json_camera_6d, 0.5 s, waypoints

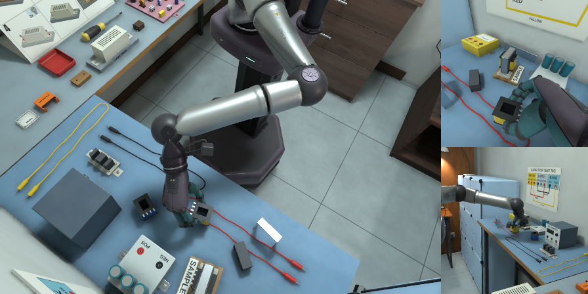R -58 169 799, 41 56 72, -29 83 -48, 38, tips 14 18 124, 23 71 126, 6 71 125, -10 40 63, -21 39 57. Camera 839, 6 -48 -87
{"arm": {"position": [-0.058, 0.169, 0.799], "rotation": [0.863, 0.012, -0.505, -0.291, 0.830, -0.477], "gripper": 0.038, "thumb": [0.014, 0.018, 0.124], "index": [0.023, 0.071, 0.126], "middle": [0.006, 0.071, 0.125], "ring": [-0.010, 0.040, 0.063], "little": [-0.021, 0.039, 0.057]}}

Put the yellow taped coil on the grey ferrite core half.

{"arm": {"position": [-0.111, 0.118, 0.779], "rotation": [0.700, 0.274, -0.659, -0.637, 0.656, -0.404], "gripper": 0.023, "thumb": [0.017, 0.040, 0.119], "index": [0.023, 0.058, 0.123], "middle": [0.005, 0.060, 0.122], "ring": [-0.010, 0.040, 0.058], "little": [-0.021, 0.040, 0.052]}}
